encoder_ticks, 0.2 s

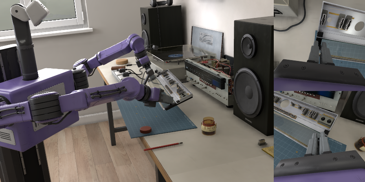R joints 104 -2 80 78 69 27 11, 532 279 97, 38 81 -45, 92 -30 25, 10. L joints 96 130 108 113 52 113 -17, 253 645 82, 29 20 -94, 62 -79 2, 10. Torso joints 501. Camera 1104 -864 551, -51 81 -30, 86 51 -8
3229,2030,2963,2934,2834,2353,2168,10,3139,3528,3277,3332,2642,3335,1855,10,501

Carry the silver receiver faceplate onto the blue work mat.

3255,2076,2985,2968,3032,2476,1980,0,3050,3558,3342,3369,2661,3477,1827,0,501
